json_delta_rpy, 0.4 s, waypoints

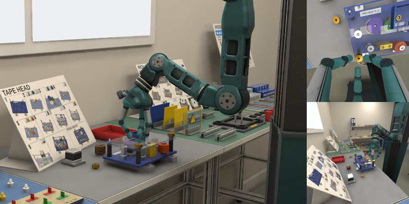R 369 -74 981, 1 0 -100, -95 -32 -1, 31, tips 0 -24 152, 20 12 152, -20 12 152. Base. Camera 201 1552 1401, 7 -98 -19, -100 -8 3

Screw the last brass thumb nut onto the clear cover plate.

{"arm": {"position": {"x": 70.4, "y": -7.6, "z": 2.8}, "rotation": {"roll": 0.3, "pitch": 0.4, "yaw": 6.2}, "thumb": {"thumb_x": 0.0, "thumb_y": 1.2, "thumb_z": 0.0}, "index": {"index_x": -0.3, "index_y": 0.0, "index_z": 0.1}, "middle": {"middle_x": 0.4, "middle_y": -0.1, "middle_z": 0.0}}, "base": {"forward": -0.2, "left": 0.0, "turn_left": 0.0}}
